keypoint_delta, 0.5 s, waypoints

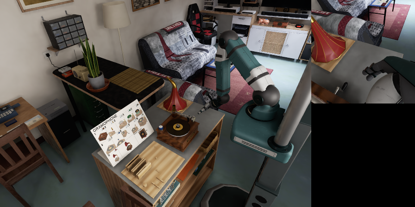R 269 903 1065, -70 71 3, 46 41 79, 96, tips 15 -12 123, 23 105 124, 6 101 126. Base. Camera 1107, -4 60 80, 100 7 0

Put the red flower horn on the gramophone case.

R494499510507510494500499503t500500500i500500500m500504499 B500500500
